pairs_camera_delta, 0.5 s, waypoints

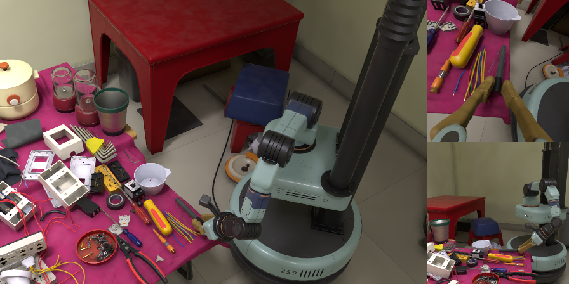R -32 221 1332, -50 7 86, 79 -38 48, 15. Camera 1391, 8 -72 -69

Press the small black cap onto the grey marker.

position x=+2 y=+12 z=+9 rotation rx=+4.1 ry=-2.3 rz=+1.8 grip=+11
